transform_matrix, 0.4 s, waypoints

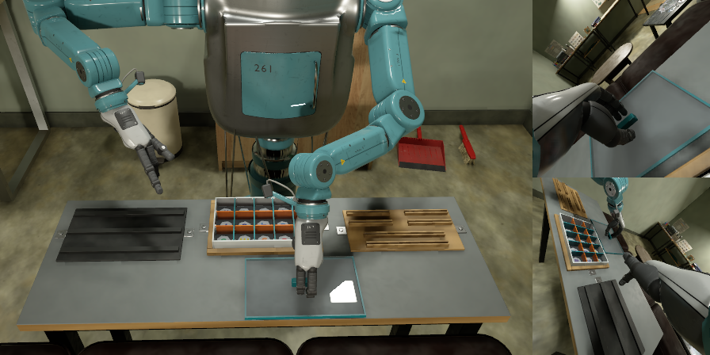R 428 -308 134, 0 0 -100, 82 57 0, 2, tips 56 104 74, 21 92 126, 4 150 106. L 644 24 20, 0 0 -100, -100 0 0, 29, tips 15 -25 124, 21 -69 125, 4 -69 125. Base. Camera 1209 -75 784, -75 3 -66, 3 100 1
right matrix: -0.574 0.819 0.004 0.428 0.819 0.574 -0.002 -0.308 -0.004 0.002 -1.000 0.134; gripper: 0.002; thumb: 0.056 0.104 0.074; index: 0.021 0.092 0.126; middle: 0.004 0.150 0.106
left matrix: 0.001 -1.000 0.000 0.644 -1.000 -0.001 0.003 0.024 -0.003 0.000 -1.000 0.020; gripper: 0.029; thumb: 0.015 -0.025 0.124; index: 0.021 -0.069 0.125; middle: 0.004 -0.069 0.125
base: 0.000 0.000 0.000

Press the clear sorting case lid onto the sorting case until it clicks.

right matrix: -0.574 0.819 0.004 0.428 0.819 0.574 -0.001 -0.308 -0.003 0.002 -1.000 0.134; gripper: 0.001; thumb: 0.057 0.103 0.074; index: 0.021 0.090 0.126; middle: 0.005 0.153 0.102
left matrix: 0.000 -1.000 -0.002 0.644 -1.000 0.000 0.002 0.024 -0.002 0.002 -1.000 0.020; gripper: 0.015; thumb: 0.015 -0.031 0.124; index: 0.021 -0.061 0.125; middle: 0.004 -0.060 0.125
